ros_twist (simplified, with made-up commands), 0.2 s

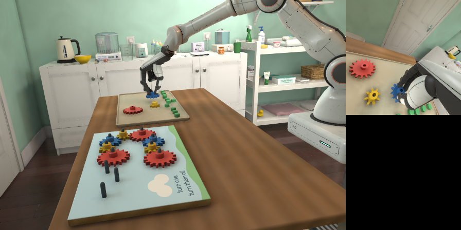R 684 -469 64, 1 0 -100, 83 -56 0, 13, tips 21 48 176, 34 83 178, 9 83 178, -14 57 86, -29 56 77. Base. Camera 797 786 348, -15 -94 -31, -98 18 -5

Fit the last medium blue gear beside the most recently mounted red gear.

twist: {linear: {x: 0.037, y: 0.132, z: 0.127}, angular: {x: 0.00, y: -0.01, z: 0.16}}
gripper: {position: 0.000}
thumb: {thumb_x: -0.001, thumb_y: 0.007, thumb_z: -0.004}
index: {index_x: 0.000, index_y: -0.006, index_z: -0.003}
middle: {middle_x: 0.000, middle_y: 0.000, middle_z: 0.000}
ring: {ring_x: -0.004, ring_y: 0.003, ring_z: -0.013}
little: {little_x: -0.004, little_y: 0.006, little_z: -0.014}
cmd_vel: {linear: {x: 0.000, y: 0.000}, angular: {z: 0.00}}
